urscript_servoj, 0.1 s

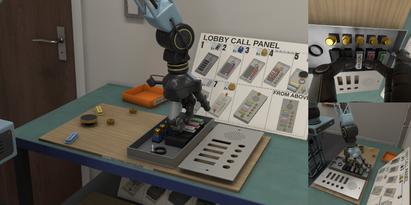R joints 22 37 -7 109 8 26 -34, 647 -317 50, 12 -8 -99, 99 -1 12, 16, tips 0 -21 157, 30 112 168, 0 19 160, -30 118 163. Torso joints 529. Camera -432 -747 557, 84 41 -35, 44 -90 1
servoj([0.3911, 0.6469, -0.1246, 1.9071, 0.1372, 0.4494, -0.5895])
rq_move(228)
set_thumb([0.000, -0.021, 0.157])
set_index([0.030, 0.112, 0.168])
set_middle([0.000, 0.019, 0.160])
set_ring([-0.030, 0.118, 0.163])
set_torso([0.529])

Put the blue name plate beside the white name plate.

servoj([0.3641, 0.6141, -0.1460, 1.9258, 0.1433, 0.4692, -0.5456])
set_thumb([0.000, -0.021, 0.158])
set_index([0.030, 0.116, 0.164])
set_ring([-0.030, 0.122, 0.160])
